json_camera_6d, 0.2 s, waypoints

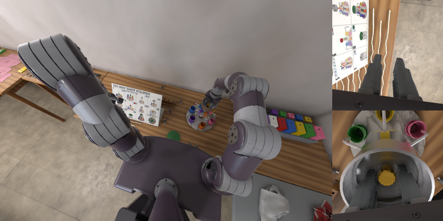R 313 -42 821, 0 49 87, 48 76 -43, 36. L -314 1 678, 0 49 87, -36 81 -45, 22. Base. Camera 919, 0 -49 -87
{"right": {"position": [0.313, -0.042, 0.821], "rotation": [0.875, -0.420, 0.239, 0.483, 0.765, -0.426], "gripper": 0.036}, "left": {"position": [-0.314, 0.001, 0.678], "rotation": [0.931, 0.317, -0.180, -0.365, 0.814, -0.452], "gripper": 0.022}, "base": [0.000, 0.000, 0.000]}

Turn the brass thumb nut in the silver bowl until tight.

{"right": {"position": [0.313, -0.042, 0.821], "rotation": [0.546, -0.732, 0.408, 0.838, 0.480, -0.261], "gripper": 0.000}, "left": {"position": [-0.314, 0.000, 0.678], "rotation": [0.931, 0.317, -0.180, -0.365, 0.815, -0.451], "gripper": 0.022}, "base": [0.000, 0.000, 0.000]}
